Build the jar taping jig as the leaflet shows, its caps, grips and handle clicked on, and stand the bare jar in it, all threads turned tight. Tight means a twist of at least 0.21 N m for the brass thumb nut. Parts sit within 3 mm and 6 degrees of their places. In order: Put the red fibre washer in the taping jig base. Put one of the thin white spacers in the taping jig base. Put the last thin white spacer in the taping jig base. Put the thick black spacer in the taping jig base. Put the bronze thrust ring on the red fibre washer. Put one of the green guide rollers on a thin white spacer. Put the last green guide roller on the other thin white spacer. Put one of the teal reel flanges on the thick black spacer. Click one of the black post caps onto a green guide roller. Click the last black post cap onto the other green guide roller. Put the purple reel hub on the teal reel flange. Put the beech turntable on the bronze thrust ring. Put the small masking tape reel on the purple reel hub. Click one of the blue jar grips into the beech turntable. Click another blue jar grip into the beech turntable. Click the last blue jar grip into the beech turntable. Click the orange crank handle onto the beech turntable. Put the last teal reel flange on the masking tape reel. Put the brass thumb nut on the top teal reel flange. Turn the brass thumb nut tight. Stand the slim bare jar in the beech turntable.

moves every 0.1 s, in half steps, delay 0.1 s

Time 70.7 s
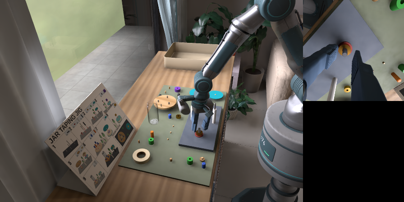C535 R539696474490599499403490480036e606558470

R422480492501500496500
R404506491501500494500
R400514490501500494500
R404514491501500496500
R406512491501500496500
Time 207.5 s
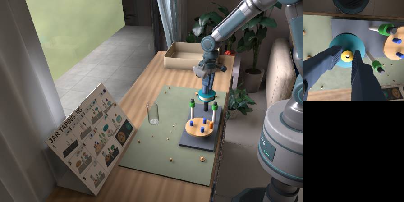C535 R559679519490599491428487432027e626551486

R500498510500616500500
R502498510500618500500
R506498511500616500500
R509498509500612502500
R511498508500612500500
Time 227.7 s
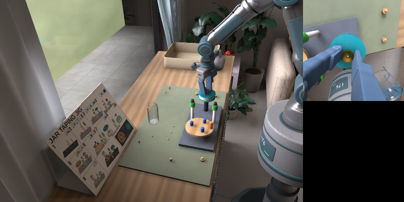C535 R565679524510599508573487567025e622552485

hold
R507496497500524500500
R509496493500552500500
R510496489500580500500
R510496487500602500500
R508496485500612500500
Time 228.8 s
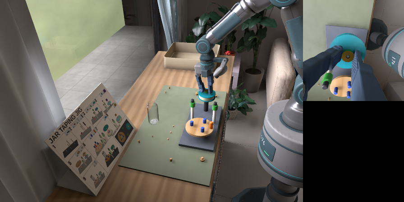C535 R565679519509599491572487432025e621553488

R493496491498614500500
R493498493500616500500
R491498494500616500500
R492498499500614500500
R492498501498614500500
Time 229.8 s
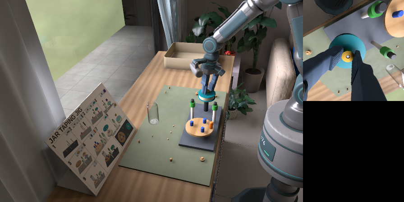C535 R559680521488599497405488473025e627551485

R504498511498612502500
R507498509498612502500
R509498509500610500500
R511498508500608500500
R513498506500610500500
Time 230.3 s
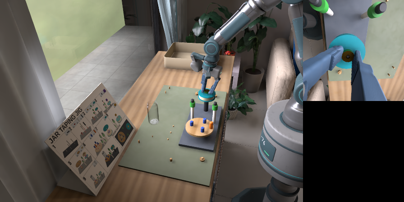C535 R559680524490599508421487560025e626550484

R515498504500610500500
R514498502500594500500
R512498500500570500500
R508498499500540500500
R504498499500516500500
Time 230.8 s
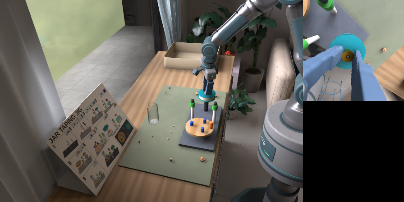C535 R562680525501599513501487599025e624551483

hold
hold
R502498498500500500514
hold
hold
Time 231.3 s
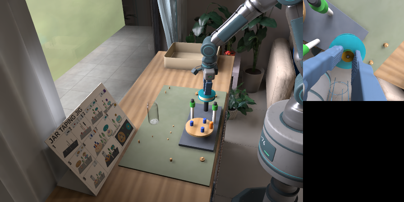C535 R562680525501599513505487599025e624551484

hold
R502496500500490500500
R497496504500468500500
R493498503500442500500
R488498498500414500500
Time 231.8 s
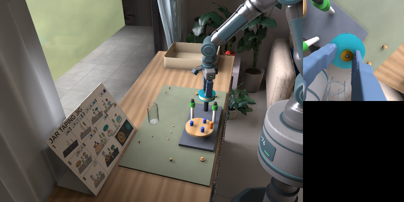C535 R562680526500599513488487599039e624551484

R487496492500394502500
R488496488500390502500
R490498484502390500500
R493498483502390500500
R497498481500390502500
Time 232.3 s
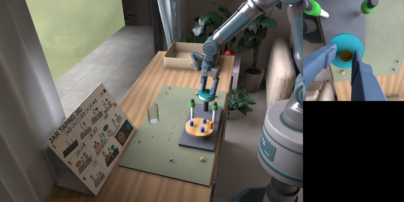C535 R558680524489599507412487546039e626551484

R501496482498388502500
R505498481500386500500
R507498481500386500500
R511498481500386500500
R515498484500386500500
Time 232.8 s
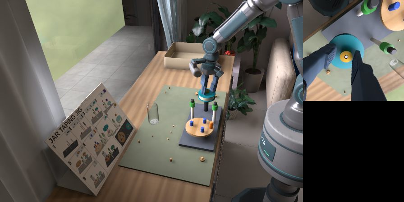C535 R558680519489599494417487446039e625551486

R518498487500386500500
R520496491500386500500
R519496495500386500500
R520498499500386500500
R520498503500386500500
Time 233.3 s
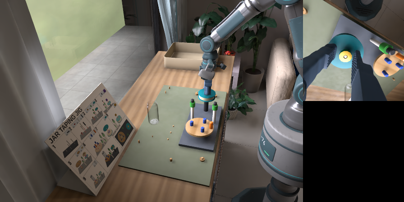C535 R563679517500599487507487401039e623552487

R519498507500386498500
R517498509500386498500
R512498512500386500500
R510498514502390500500
R508498511502412500500
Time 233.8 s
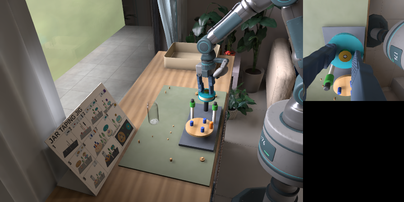C535 R567680520512599494590487459039e621553487

R505496507500438500500
R499496504500468500500
R494498501502490500476
hold
R500498498500502500500
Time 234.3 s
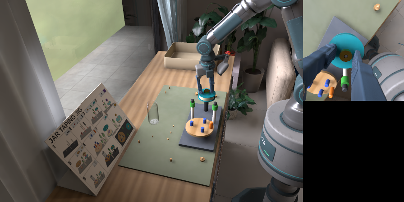C535 R566680522513599499599487497029e621553486

hold
hold
hold
R505496495500522500500
R505496493500548500500
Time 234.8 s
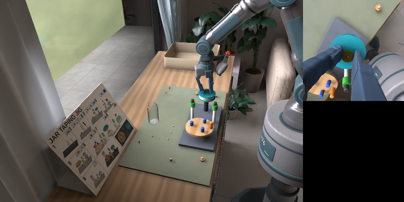C535 R566680522513599498599487491025e621553487

R504496488500576500500
R500496486500596500500
R498496486500604500500
R496496487498606500500
R494496489498608500500
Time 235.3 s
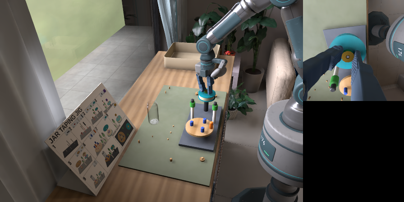C535 R564680519507599489559487420025e621553488

R493496491500608500500
R491496494500608500500
R490496496498608500500
R492496499498608500500
R492496501500606500500
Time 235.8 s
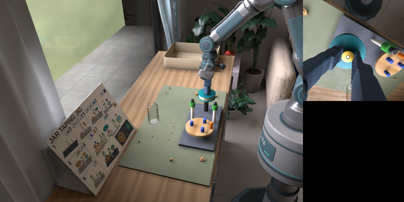C535 R561680518496599488475487404025e623552488

R493498503500606500500
R493498505500604500500
R497498506500586502500
R499496504500568502500
R499498506500570500500
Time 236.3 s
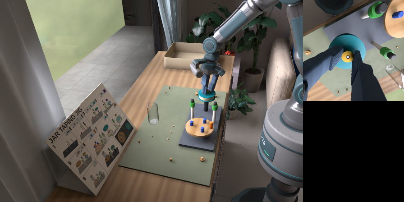C535 R559680520488599496408487463025e626551485

R501498506500580500500
R501498506500582500500
R503498507500576502500
R503498507500566502500
R503498505500554500500
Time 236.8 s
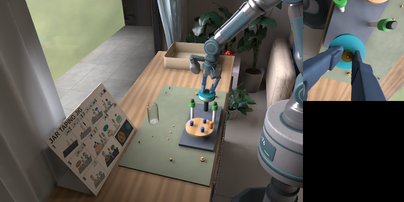C535 R559680523488599505406487530025e627550484

R504498503500532500500
hold
R502498498500504502500
hold
hold
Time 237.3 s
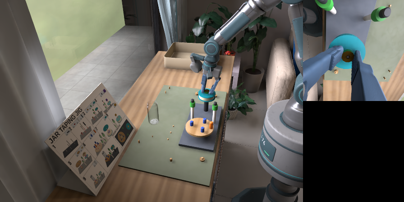C535 R559680523489599506411487544025e627550484

R504498501500516500500
R504498501500530500500
R504498503500534500500
R504498503500534500500
R504498501500522500500
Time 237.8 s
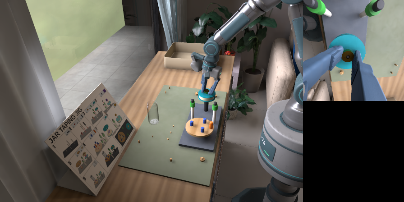C535 R559680524491599508423487562025e626550484

hold
hold
R502498498500504502511
hold
hold
hold
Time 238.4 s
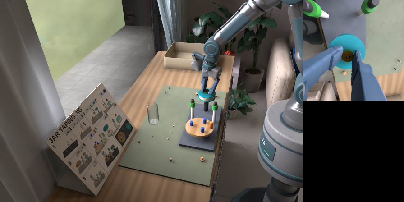C535 R559680524490599509425487565026e626550484

hold
hold
hold
hold
R502494498
R500478498
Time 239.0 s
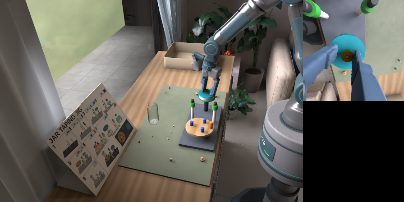C535 R559680524490599509426487566037e626550484

R494460499500500500534
R466454497500498498500
R435460490498498498500
R407480485497498495500
R395496484497498495500
